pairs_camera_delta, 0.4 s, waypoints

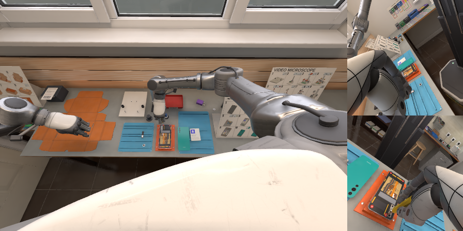R -72 23 807, -3 52 85, -6 85 -52, 4, tips 17 38 134, 26 58 135, 8 58 135, -11 38 70. L -407 89 590, 17 49 85, -99 8 15, 0, tips 23 -48 87, 19 -52 135, 6 -47 80, -11 -44 71. Base. Head -18 60. Camera 829, 0 -50 -87

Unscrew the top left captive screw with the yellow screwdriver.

R: position x=+0 y=-3 z=-6 grip=-4 thumb thumb_x=+3 thumb_y=+17 thumb_z=-6 index index_x=-2 index_y=-9 index_z=-3 middle middle_x=-1 middle_y=-11 middle_z=-5 ring ring_x=+0 ring_y=+0 ring_z=+0 | L: position x=+0 y=+0 z=+0 thumb thumb_x=+0 thumb_y=+0 thumb_z=+0 index index_x=-1 index_y=+0 index_z=+0 middle middle_x=+0 middle_y=+0 middle_z=+0 ring ring_x=+0 ring_y=+0 ring_z=+0 | head pan=+0.1 tilt=+0.0
